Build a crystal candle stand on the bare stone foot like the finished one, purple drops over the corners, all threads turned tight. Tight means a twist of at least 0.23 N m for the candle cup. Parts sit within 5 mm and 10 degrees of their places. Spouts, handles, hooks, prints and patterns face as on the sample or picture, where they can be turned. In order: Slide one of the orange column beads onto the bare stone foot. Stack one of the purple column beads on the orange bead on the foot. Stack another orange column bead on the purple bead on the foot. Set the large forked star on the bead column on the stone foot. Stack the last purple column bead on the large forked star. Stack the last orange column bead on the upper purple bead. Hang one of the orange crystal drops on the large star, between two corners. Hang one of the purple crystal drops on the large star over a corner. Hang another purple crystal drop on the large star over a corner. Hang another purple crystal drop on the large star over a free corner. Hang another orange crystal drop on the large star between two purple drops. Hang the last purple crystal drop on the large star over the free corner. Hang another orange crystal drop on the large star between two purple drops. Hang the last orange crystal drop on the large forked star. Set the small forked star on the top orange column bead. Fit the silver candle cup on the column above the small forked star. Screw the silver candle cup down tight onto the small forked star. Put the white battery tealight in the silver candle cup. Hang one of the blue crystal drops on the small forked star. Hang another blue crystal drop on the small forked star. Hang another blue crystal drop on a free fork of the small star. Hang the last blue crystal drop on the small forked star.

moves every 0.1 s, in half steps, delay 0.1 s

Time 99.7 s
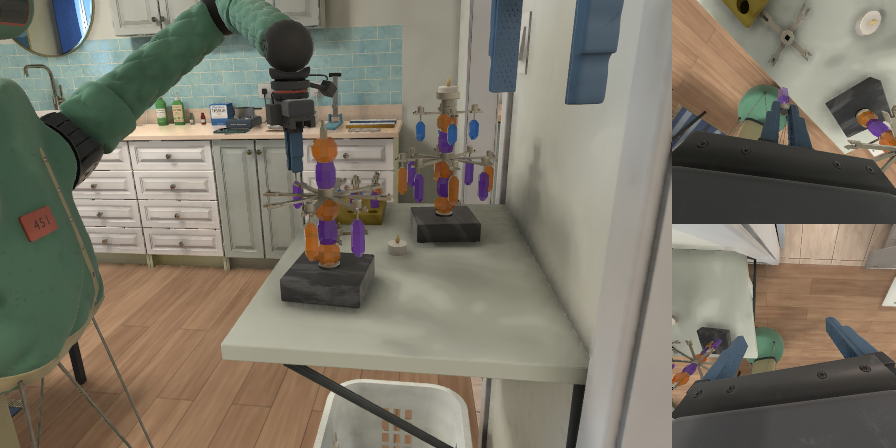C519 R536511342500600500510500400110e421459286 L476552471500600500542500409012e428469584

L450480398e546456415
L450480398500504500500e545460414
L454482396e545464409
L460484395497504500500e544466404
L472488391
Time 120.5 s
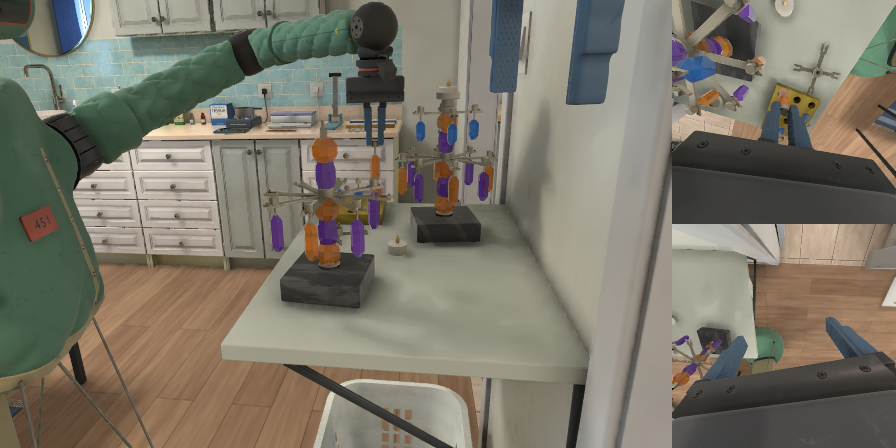C519 R536511342500600500510500400110e421459286 L519545490500600500400500502012e441495590

L517494387e576486414
L512498388500504500500e571490415
L507500384e567488410
L502504388498502499500
L495504386500504497500
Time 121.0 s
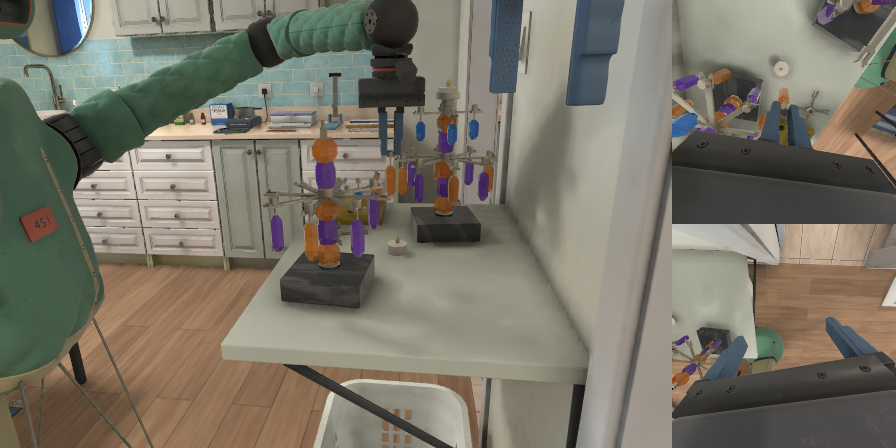C519 R536511342500600500510500400110e421459286 L522545460500600501400500505012e457490569

L493506387
L492506384e554496401
L493508387500502500500e549496400
L493508387e547500401
L493506404498502499500e540506413
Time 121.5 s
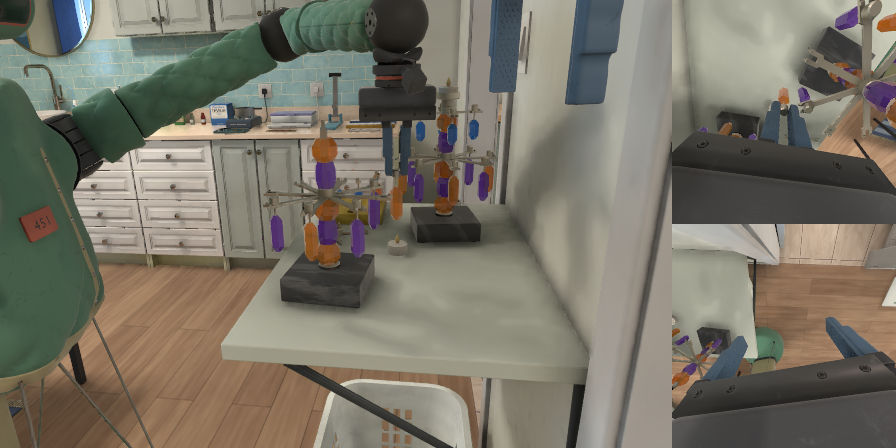C519 R536511342500600500510500400110e421458286 L521547430500600501400500507012e469488545

L495504425498502499500e531510429
L495502452e522510449
L497500473e514510466
L497496490e510508483
Le509508487
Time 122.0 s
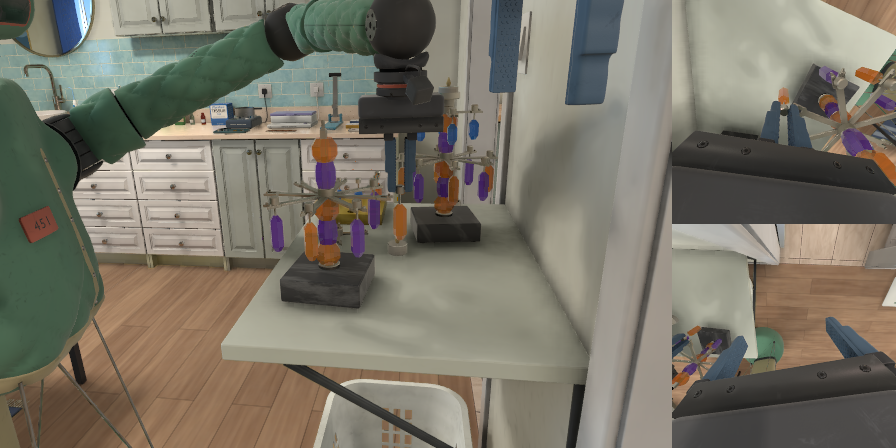C519 R536511342500600500510500400110e421458286 L521549418500600501400500508012e472488535

L497496500
hold
hold
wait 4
L497496505
hold
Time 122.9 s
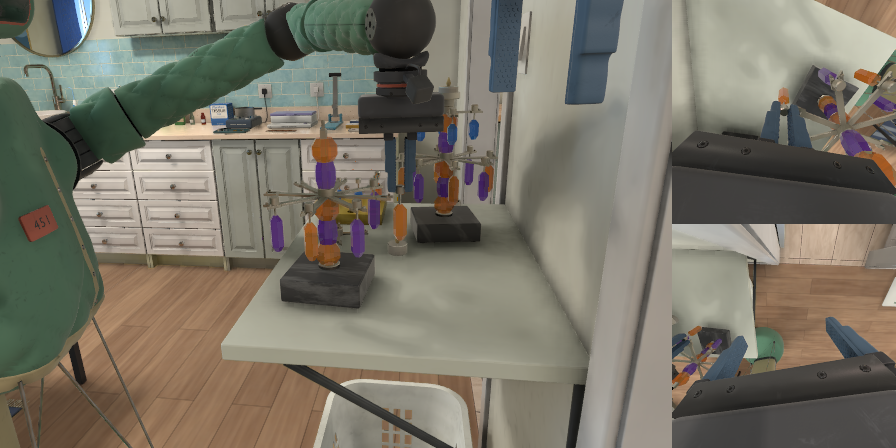C519 R536511342500600500510500400110e421458286 L520548418500600501400500508012e473488535

hold
hold
L490498503
L483500507499500502500
L476498510
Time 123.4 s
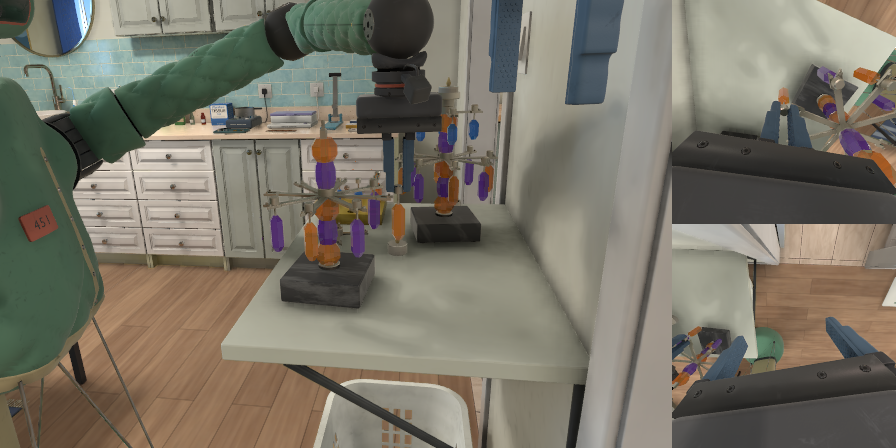C519 R536511342500600500510500400110e421458286 L519549419500600501400500508012e472488536

L475498511
L475500507
L478502506
L487504505
L493504503500500500514
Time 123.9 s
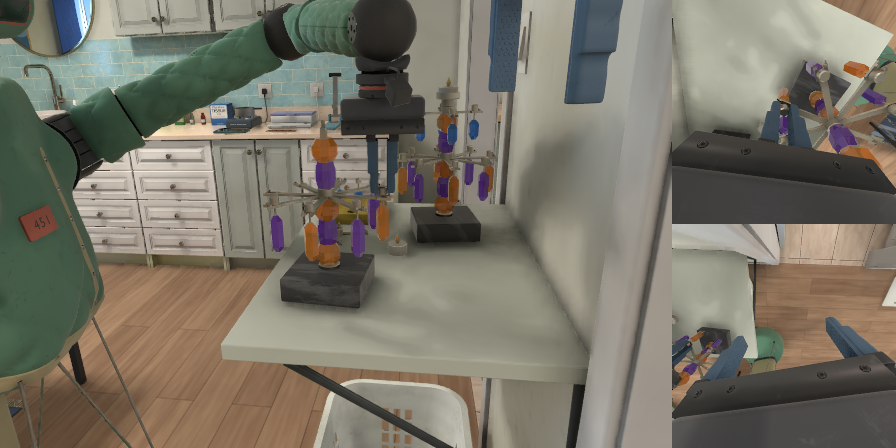C519 R536511342500600500510500400110e421458286 L514549420500600500400500508012e471488539

hold
hold
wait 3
L499486502
L498472503
L495460514
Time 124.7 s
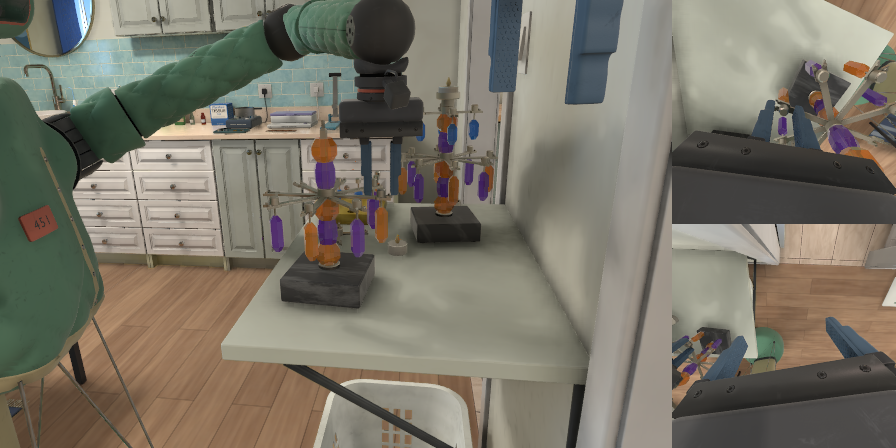C519 R536511342500600500510500400110e421458286 L514549420500600500400500508026e471487539

L493458530
L494474557e482498539
L492492580e477508560
L489506601e473518579
L488512607e471526585
